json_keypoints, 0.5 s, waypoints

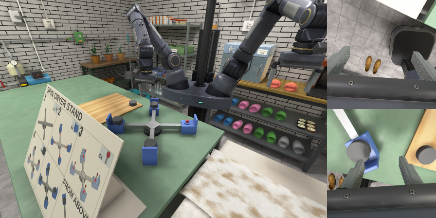R 378 -216 928, 1 1 -100, 6 -100 0, 61. L 360 384 1067, 0 0 -100, 0 -100 0, 110. Base. Camera 1032 157 1250, -81 -34 -48, -39 92 2
{"right": {"points": [377.1, -216.8, 1047.6, 375.3, -175.9, 927.8, 380.4, -256.4, 927.4]}, "left": {"points": [360.7, 383.8, 1187.5, 360.5, 318.7, 1067.5, 360.5, 448.7, 1067.4]}, "base": [0.0, 0.0, 0.000]}

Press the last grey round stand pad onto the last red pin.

{"right": {"points": [358.6, -327.5, 1019.7, 356.5, -286.6, 899.9, 361.5, -367.2, 899.5]}, "left": {"points": [360.9, 383.6, 1187.5, 360.8, 318.5, 1067.5, 360.8, 448.5, 1067.5]}, "base": [-0.1, 0.0, 0.000]}
